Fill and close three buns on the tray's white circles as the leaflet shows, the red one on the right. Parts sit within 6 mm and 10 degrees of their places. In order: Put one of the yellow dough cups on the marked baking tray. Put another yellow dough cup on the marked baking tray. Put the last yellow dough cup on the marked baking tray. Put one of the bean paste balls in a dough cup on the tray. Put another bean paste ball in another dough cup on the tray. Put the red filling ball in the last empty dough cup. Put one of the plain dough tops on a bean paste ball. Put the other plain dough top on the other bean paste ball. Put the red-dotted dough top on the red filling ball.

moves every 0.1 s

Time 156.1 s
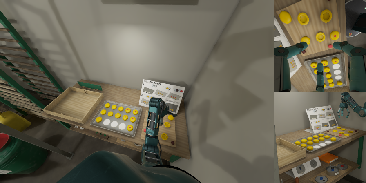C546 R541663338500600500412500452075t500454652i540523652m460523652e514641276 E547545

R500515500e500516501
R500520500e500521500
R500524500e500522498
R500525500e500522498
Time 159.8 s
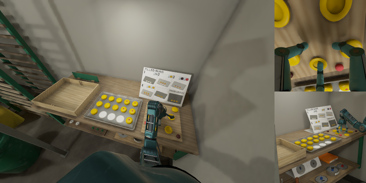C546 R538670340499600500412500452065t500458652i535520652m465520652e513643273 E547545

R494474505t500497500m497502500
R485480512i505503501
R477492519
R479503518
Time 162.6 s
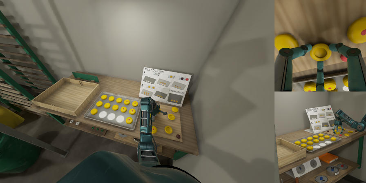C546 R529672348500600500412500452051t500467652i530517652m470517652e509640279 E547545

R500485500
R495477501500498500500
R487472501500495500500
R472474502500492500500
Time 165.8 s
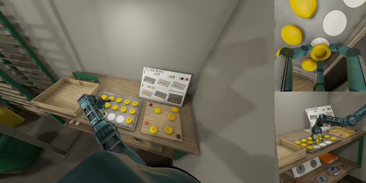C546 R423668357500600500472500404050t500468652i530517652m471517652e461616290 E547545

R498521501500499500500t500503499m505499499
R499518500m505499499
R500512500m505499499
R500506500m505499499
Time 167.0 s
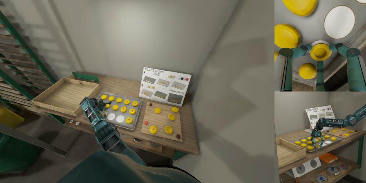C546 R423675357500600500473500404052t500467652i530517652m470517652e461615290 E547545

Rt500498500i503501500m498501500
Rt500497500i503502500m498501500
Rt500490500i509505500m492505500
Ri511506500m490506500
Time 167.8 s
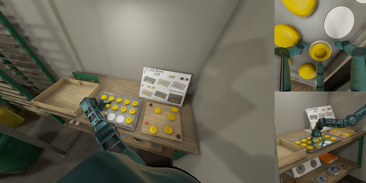C546 R423674357500600500473500404079t500456652i543525652m457525652e461616290 E547545

R501479500500501500500i497498500m503498500
R504471499500503500500i495497500m505497500
R514468496500506500500
R530471492500508500500
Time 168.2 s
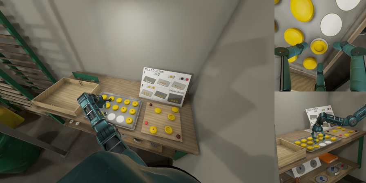C546 R427661356500600500467500406074t500456652i540523652m461523652e462617290 E547545

R543480489500510500500
R550489487499511499500
R552495487499511499500
R552498487499511499500
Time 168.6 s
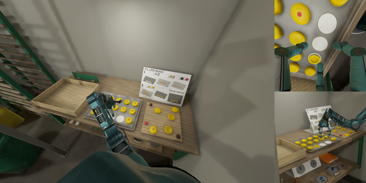C546 R448657350499600501452500412073t500456652i539523652m461522652e472627286 E547545

R552500486499511499500
R552501486499510500500
R552501486499511500500
R552501487500511499500
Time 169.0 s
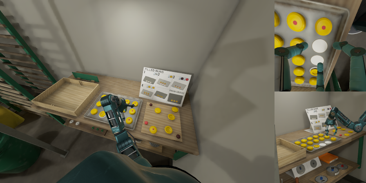C546 R471657344499600500439500421073t500456652i539523652m461522652e483635281 E547545

R551500487500511499500
R551500486499511499500
R551500487499510499500
R552501487499510499500
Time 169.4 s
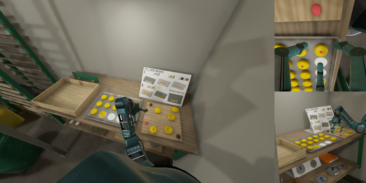C546 R493657338500600500427500432073t500456652i539523652m461522652e494640277 E547545

R551501486500511499500
R551500486500511500500
R551500487500511500500
R551500487499511499500
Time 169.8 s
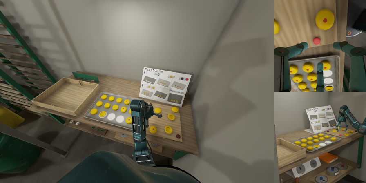C546 R513657332499600501418499443073t500456652i539523652m461522652e503643273 E547545

R551500487499510499500
R551500487500510499500
R551501486500511499500
R551503486500511499500
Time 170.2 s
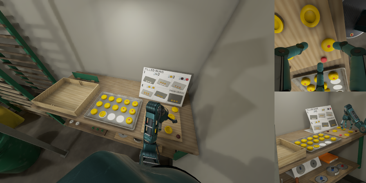C546 R538657325499600500409500459073t500456652i539523652m461522652e512644271 E547545

R548507487500510499500
R544510488500509499500
R536511490500508499500
R526512493500506499500
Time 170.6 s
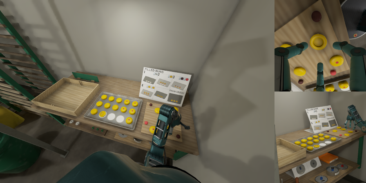C546 R554661320500600500405500470073t500456652i539523652m461522652e518645268 E547545

R516509496500504500500
hold
R501501500
R499500500500500499500
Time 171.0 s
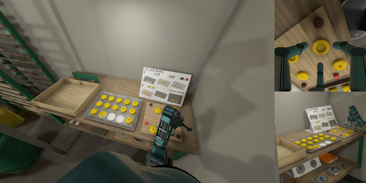C546 R558663319499600500404499474073t500456652i539523652m461522652e520645267 E547545

hold
R500500500
R500504501
R499512501
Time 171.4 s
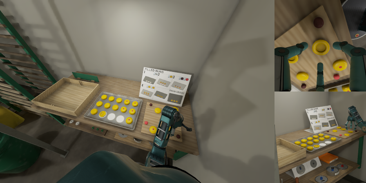C546 R558665320500600500404500474073t500456652i539523652m461522652e519645266 E547545

R499517501
R500517501
R500514500
R500509500
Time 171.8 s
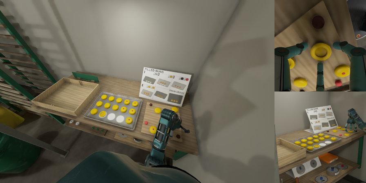C546 R558671320500600500404500474073t500456652i539523652m461522652e518646263 E547545

R500505500
hold
hold
Rt500502500i498499500m502499500
Rt500508500i493496500m507496500
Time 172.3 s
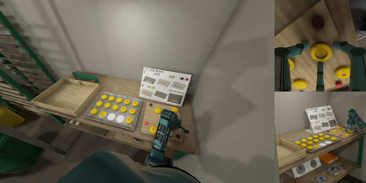C546 R558672320500600500404500474072t500456652i539522652m462522652e517647262 E547545

Rt500512500i490494500m510494500
Rt500512500i490494500m510494500
Rt500510500i490494500m510494500
Rt500501500i499499500m501499500
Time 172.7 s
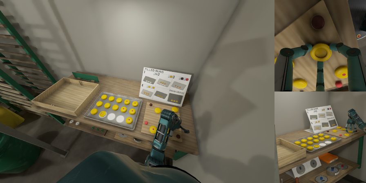C546 R558672320500600500404500474053t500467653i531518653m470518653e517647263 E547545

Rt500503498i495497498m505497498
hold
R500499500
R500492500
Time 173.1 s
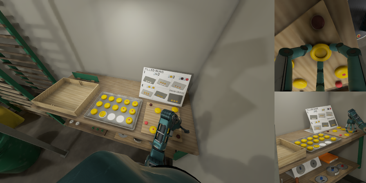C546 R558672320500600500404500474052t500467652i531518652m470517652e517647262 E547545

R499484500
R494477501500497500500
R487472504500493500500
R473474508500490500500
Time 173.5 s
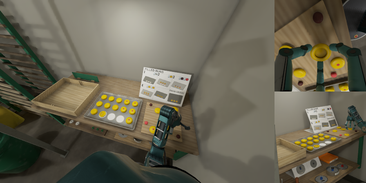C546 R554661321500600501406500467052t500467652i531518652m470517652e518645266 E547545

R459480511499489500500
R451489512499488500500
R449495513500488501500
R449498513500488501500
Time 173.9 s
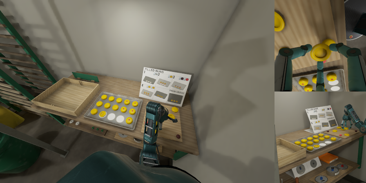C546 R535657326501600500412500453052t500467652i531518652m470517652e512644270 E547545

R450499514500488501500
R449500514500487501500
R449500514500487501500
R449500513500488500500
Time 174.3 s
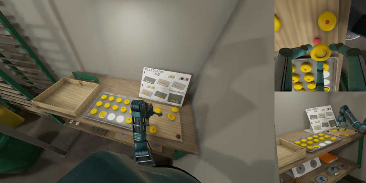C546 R510657333501600500424500435051t500467652i530518652m470517652e503643272 E547545

R450500513500488500500
R450500513500488501500
R449500513500487501500
R449500514500487501500
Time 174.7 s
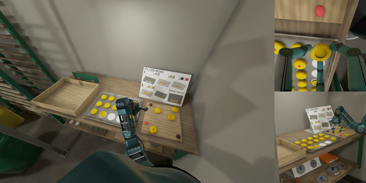C546 R491657338501600499436500423051t500467652i530518652m470517652e494641276 E547545

R449500513501488501500
R450500513501488501500
R450500513500488501500
R450502513500488501500
